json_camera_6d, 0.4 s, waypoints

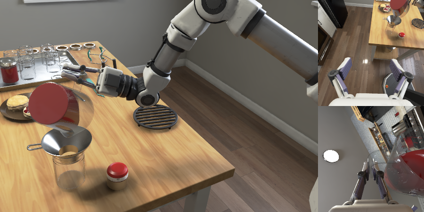R -232 -88 776, -90 -23 -37, -20 97 -11, 9. L -163 188 326, -47 19 86, 83 -23 51, 96. Camera 1596, 8 -85 -51
{"right": {"position": [-0.232, -0.088, 0.776], "rotation": [-0.381, 0.023, 0.924, -0.200, 0.974, -0.106], "gripper": 0.009}, "left": {"position": [-0.163, 0.188, 0.326], "rotation": [-0.294, -0.955, 0.044, 0.831, -0.233, 0.505], "gripper": 0.096}}

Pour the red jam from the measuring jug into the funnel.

{"right": {"position": [-0.230, -0.091, 0.780], "rotation": [-0.387, 0.073, 0.919, -0.210, 0.964, -0.164], "gripper": 0.000}, "left": {"position": [-0.163, 0.188, 0.326], "rotation": [-0.293, -0.955, 0.044, 0.831, -0.232, 0.506], "gripper": 0.096}}
